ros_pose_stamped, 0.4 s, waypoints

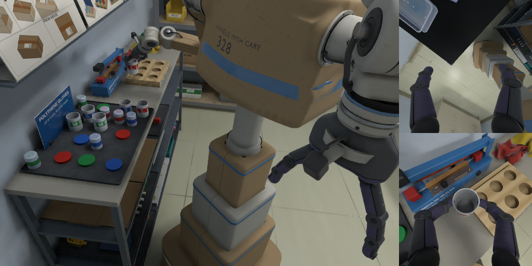R 58 -714 143, 7 -70 -71, -100 -9 -1, 45, tips 0 -30 146, 0 31 146. L 349 397 418, 0 0 -100, 0 -100 0, 126, tips 0 75 146, 0 -74 147. Base. Camera 638 462 722, -53 -58 -62, -77 63 6
right_pose: {position: {x: 0.0578, y: -0.7137, z: 0.1433}, orientation: {x: 0.684, y: -0.624, z: 0.282, w: 0.253}}
right_gripper: {position: 0.0448}
right_thumb: {thumb_x: 0.0000, thumb_y: -0.0301, thumb_z: 0.1459}
right_index: {index_x: 0.0000, index_y: 0.0314, index_z: 0.1464}
left_pose: {position: {x: 0.3486, y: 0.3973, z: 0.4183}, orientation: {x: 1.000, y: 0.000, z: -0.001, w: 0.001}}
left_gripper: {position: 0.1261}
left_thumb: {thumb_x: 0.0000, thumb_y: 0.0745, thumb_z: 0.1460}
left_index: {index_x: 0.0000, index_y: -0.0740, index_z: 0.1466}
base: {forward: 0.0000, left: 0.0000, turn_left: 0.000}

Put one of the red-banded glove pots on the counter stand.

right_pose: {position: {x: -0.0552, y: -0.8189, z: 0.1484}, orientation: {x: 0.607, y: -0.697, z: 0.252, w: 0.287}}
right_gripper: {position: 0.0302}
right_thumb: {thumb_x: 0.0000, thumb_y: -0.0096, thumb_z: 0.1400}
right_index: {index_x: 0.0000, index_y: 0.0005, index_z: 0.1365}
left_pose: {position: {x: 0.3482, y: 0.3970, z: 0.4186}, orientation: {x: 1.000, y: 0.000, z: -0.001, w: 0.000}}
base: {forward: 0.0001, left: 0.0001, turn_left: 0.000}
